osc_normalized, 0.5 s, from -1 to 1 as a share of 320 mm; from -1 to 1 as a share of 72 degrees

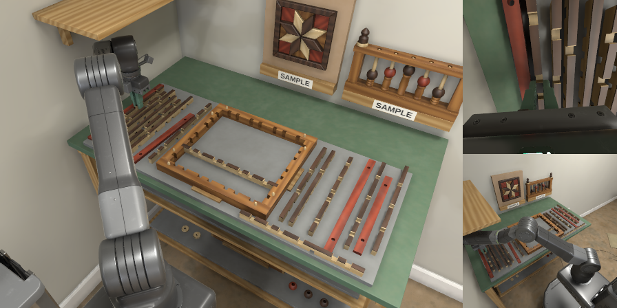R 591 494 859, 0 0 -100, 0 -100 0, 11. Base. Camera -165 -384 1661, 61 39 -69, 53 -85 -1

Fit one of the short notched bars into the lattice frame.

[0.000, -0.005, 0.103, -0.002, 0.001, 0.007, 1.00, 0.000, 0.000, 0.000]
